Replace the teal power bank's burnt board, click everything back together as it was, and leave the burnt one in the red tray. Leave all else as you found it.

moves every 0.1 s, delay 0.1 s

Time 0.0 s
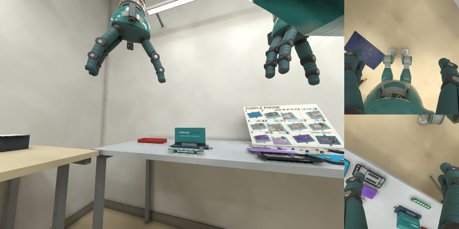C495 R570473312501600500406501466126t500425646i512574647m488574647e627449278 L477470313500600500594500534126t500575645i512426647m488426647e416428273 E480494

hold
R500498500 L500498500
R500493499e500493498 L500493500e500501503
R500487499e501486497 L500487499e500498505
R500482500e501482498 L500481499e500493504
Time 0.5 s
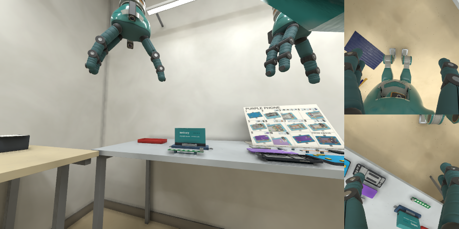C495 R570472312501600500406501466126t500425646i512574647m488574647e627449277 L477469313500600500594500534126t500575645i512426647m488426647e416430274 E480494

R500478500501500501500e500482500 L500476500501500500500e502488503
R501474499502500501500e500481499 L501474500e504486502
R501474497e501480497 L500476500e504485501
R501475496502500501500e502480495 L500479499e502484500
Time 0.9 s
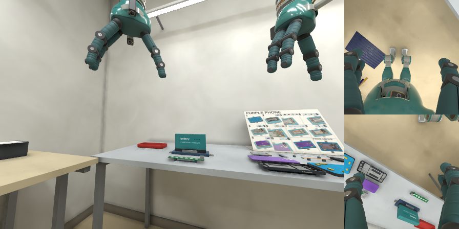C495 R571470311500600502406500466126t500425646i512574647m488574647e627450276 L477466312500600501594500534126t500575645i512426647m488426647e417433274 E480494

R501475496503500501500e503480494 L500480500e502482499
R502471495504500501500e503477492 L500477500e503480498
R502473494503500501500e503478492 L500478499e503481498
R503472494503500501500e503478492 L500479499e503482498
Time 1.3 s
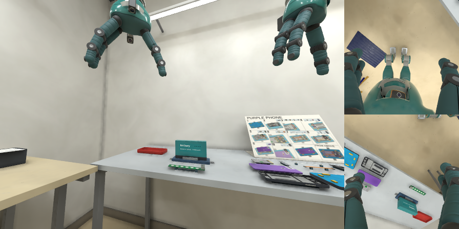C495 R572467308498600506406500466126t500425646i512574647m488574647e628450273 L478466311500600501594500534126t500575645i512426647m488426647e418435273 E480494

R503470494504500501500e503478491 L500479500501500501500e503481498
R503467492504500502500e504477490 L500478500e503480497
R503466490505500502500e504476488 L500477499e503478496
R502470494e503477491 L501478499e503479495
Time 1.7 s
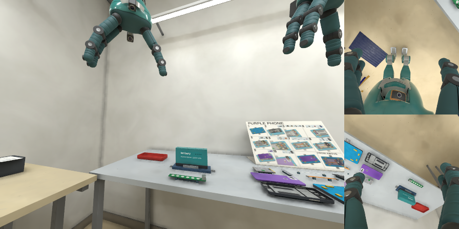C495 R573464304496599512406500466126t500425646i512574647m488574647e630450268 L478467310499600502594501534126t500575645i512426647m488426647e420437271 E480494

R495495515491500497500e492478515 L500479500e504479495
R491508525485500495500e487479525 L500479501e504479494
R494504517e492480513 L499486503499500499500e504482494
R498495505498500499500e499480498 L499492502e503487495
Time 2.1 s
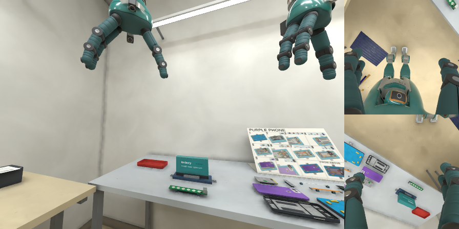C495 R572472307500600501406500466126t500425646i512574647m488574647e628452270 L479469308499600501594500534126t500575645i512426647m488426647e422439267 E480494

R500497500499500500500e501486496 L499497500499500500500e502495498
R500501501 L500501501499500500500
R499502502
L500499501
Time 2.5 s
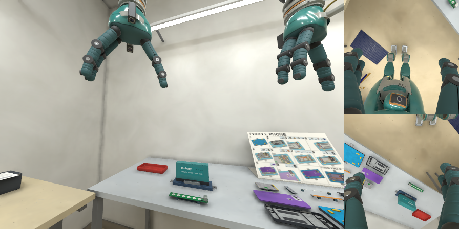C495 R572478307500600499406500466126t500425646i512574647m488574647e628452269 L479475309500600499594500534126t500575645i512426647m488426647e423442265 E480494

hold
E500529
hold
hold
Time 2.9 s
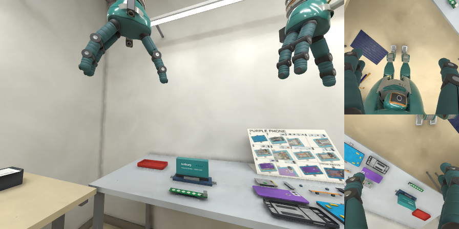C498 R572476307500600500406500466126t500425646i512574647m488574647e628451269 L479473308500600500594500534126t500575645i512426647m488426647e423441265 E480497

hold
hold
hold
hold
B502500498
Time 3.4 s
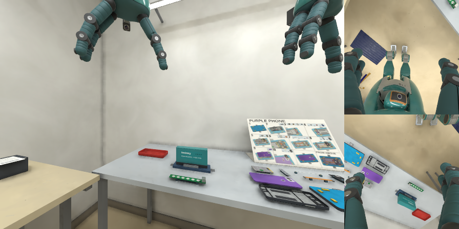C501 R572475306500600500406500466126t500425646i512574647m488574647e628449269 L479472308500600500594500534126t500575645i512426647m488426647e423439265 E480500

B509501492
B519502484
B528502476
B537503469
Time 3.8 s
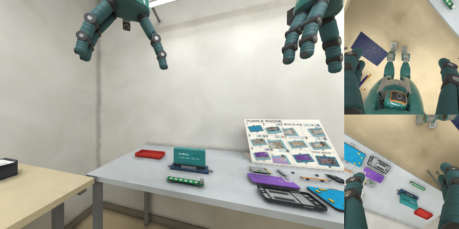C500 R572475306500600500406500466126t500425646i512574647m488574647e628450269 L479471307499600500594500534126t500575645i512426647m488426647e423439263 E480500

B544503462
B551504455
B557504450
B562504446
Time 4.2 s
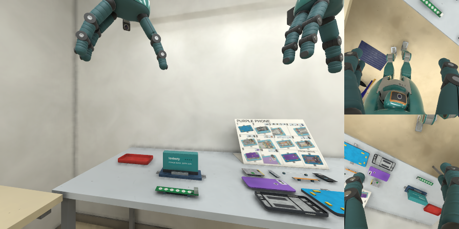C500 R572475306500600500406500466126t500425646i512574647m488574647e628450268 L479471308499600500594501534126t500575645i512426647m488426647e423439260 E480500

B566503443
B569503440
B569503440
B569503439
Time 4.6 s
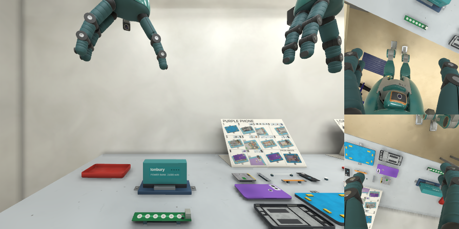C501 R572475306500600500406500466126t500425646i512574647m488574647e628449268 L479471308500600500594500534126t500575645i512426647m488426647e424439259 E480500

B567504441
B566504443
B562503446
B557503451
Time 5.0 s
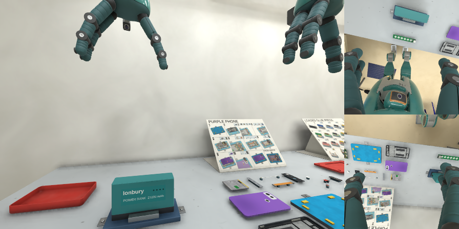C501 R572474306500600500406500466126t500425646i512574647m488574647e629449268 L479471308500600500594500534126t500575645i512426647m488426647e424439260 E480500

B550503456
B544503461
B536503468
B528503476
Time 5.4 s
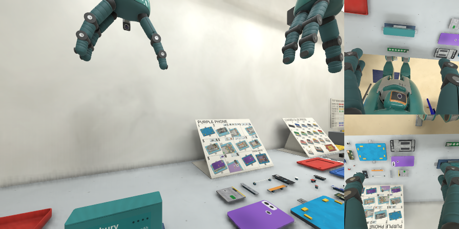C501 R572475306500600500406500466126t500425646i512574647m488574647e628449268 L479471308500600500594501534126t500575645i512426647m488426647e424439261 E480500

B519502484
B509501492
hold
hold
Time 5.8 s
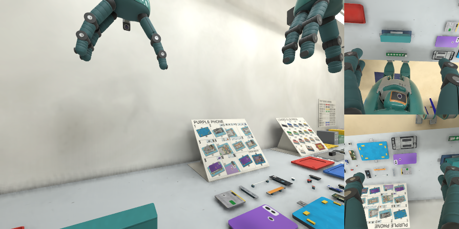C501 R572475306500600499406500466126t500425646i512574647m488574647e628449268 L479472308500600500594501534126t500575645i512426647m488426647e423439264 E480500

hold
hold
hold
hold
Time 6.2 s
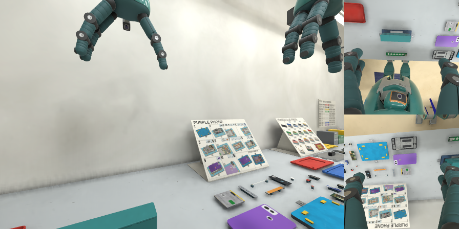C501 R572475306500600500406500466126t500425646i512574647m488574647e628449268 L479471308500600500594500534126t500575645i512426647m488426647e423439264 E480500

hold
E502503
E511521
E527551
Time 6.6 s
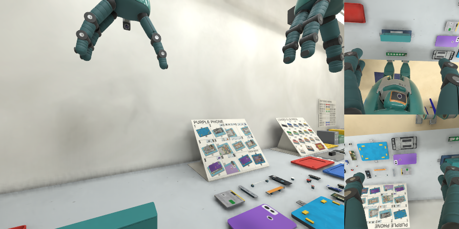C501 R572474306500600500406500467126t500425646i512574647m488574647e628449268 L479471308500600500594500533126t500575645i512426647m488426647e423439265 E480501

E545584
E558608
E561614
E553600
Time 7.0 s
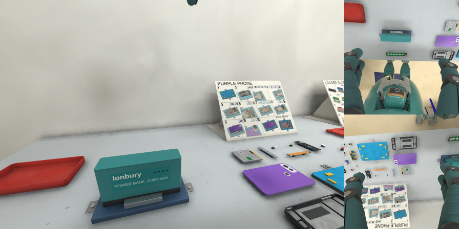C521 R586466290500600500401500485126t500425646i512574647m488574647e634441242 L494463309500600500599500515126t500575645i512426647m488426647e432431278 E491521

E536569
hold
hold
hold
